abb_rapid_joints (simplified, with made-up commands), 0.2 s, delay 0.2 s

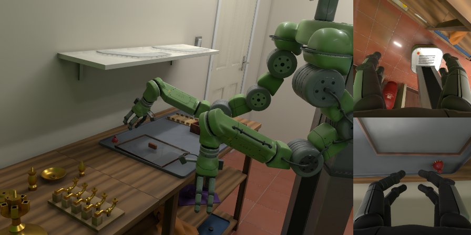R joints 10 22 24 62 140 95 82, 694 -352 83, 44 -27 -86, 52 85 -1, 26, tips 18 -21 147, 18 21 147, -18 21 146, -18 -21 147. L joints 4 -51 81 82 119 148 -155, 363 217 86, 0 0 -100, 0 -100 0, 126, tips 18 74 147, 18 -74 147, -18 -74 147, -18 74 147. Torso joints 719. Base. Camera 470 1127 657, 1 -95 -33, -99 -4 11
T_ROB_R: MoveAbsJ [9.7,21.8,24.3,62.1,140.0,94.8,82.4], v10, fine, tool0;
T_ROB_R: g_MoveTo 26.0;
T_ROB_R: Set_thumb [18.2,-21.1,147.0];
T_ROB_R: Set_index [18.4,20.9,146.5];
T_ROB_R: Set_middle [-18.4,20.8,146.4];
T_ROB_R: Set_ring [-18.4,-20.7,146.7];
T_ROB_L: MoveAbsJ [4.0,-50.5,81.2,82.3,119.4,148.4,-154.6], v10, fine, tool0;
T_ROB_L: g_MoveTo 126.1;
T_ROB_L: Set_thumb [18.4,74.0,146.6];
T_ROB_L: Set_index [18.4,-74.1,146.5];
T_ROB_L: Set_middle [-18.4,-74.1,146.5];
T_ROB_L: Set_ring [-18.4,74.1,146.5];
Set_torso [719.2];
Set_base [0.0,0.0,0.0];

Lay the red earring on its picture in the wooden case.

T_ROB_R: MoveAbsJ [4.9,37.4,14.9,48.0,144.1,82.6,88.7], v400, fine, tool0;
T_ROB_R: g_MoveTo 25.8;
T_ROB_R: Set_thumb [18.2,-20.7,147.1];
T_ROB_R: Set_index [18.4,21.2,146.6];
T_ROB_R: Set_middle [-18.4,21.1,146.5];
T_ROB_R: Set_ring [-18.4,-20.4,146.8];
T_ROB_L: MoveAbsJ [4.0,-50.7,81.2,82.4,119.4,148.5,-154.6], v10, fine, tool0;
Set_base [-0.1,-0.2,0.0];
